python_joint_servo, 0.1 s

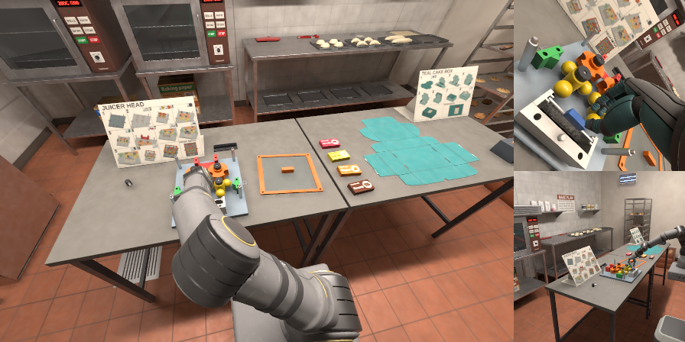R joints -80 40 -56 105 22 21 17, 495 235 117, 0 -7 -100, 100 4 0, 15, tips 12 25 105, 18 52 105, 4 53 105. Torso joints 591. Base. Head -12 47. Camera 17 144 713, 67 -14 -73, -20 -98 0
arm.servo_j([-1.394, 0.690, -0.979, 1.833, 0.391, 0.371, 0.298])
arm.gripper.move(0.015)
arm.move_thumb(0.012, 0.025, 0.105)
arm.move_index(0.018, 0.052, 0.105)
arm.move_middle(0.004, 0.053, 0.105)
torso.move(0.591)
base.move(0.000, 0.000, 0.000)
head.move(-0.202, 0.819)

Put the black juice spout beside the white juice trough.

arm.servo_j([-1.051, 0.591, -0.720, 1.734, 0.430, 0.350, -0.008])
arm.gripper.move(0.034)
arm.move_thumb(0.012, 0.016, 0.105)
arm.move_index(0.018, 0.062, 0.105)
arm.move_middle(0.004, 0.062, 0.105)
